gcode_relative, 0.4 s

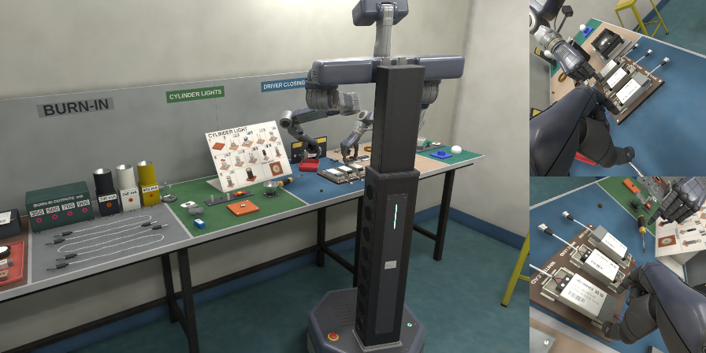R 520 -97 62, 0 0 -100, -34 94 0, 32, tips 15 14 124, 14 79 125, 7 43 74, -10 41 66, -22 39 59. L 432 149 116, -1 -1 -100, -14 99 -1, 37, tips 15 -11 125, 15 -83 125, 6 -44 74, -10 -41 66, -22 -39 59. Base. Camera -1352 673 733, 92 -15 -36, -17 -98 -3

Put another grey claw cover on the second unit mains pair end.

T1 G91 G1 X-28.8 Y-35.1 Z43.3 A0.8 B-2.2 C-8.0 S37.5
T1 M100 (thumb) 0.8 -2.6 0.0
T1 M100 (index) 1.0 4.1 0.0
T1 M100 (middle) 0.0 -0.3 1.3
T2 G91 G1 X0.3 Y0.3 Z-0.2 A0.0 B0.0 C0.0 S37.5
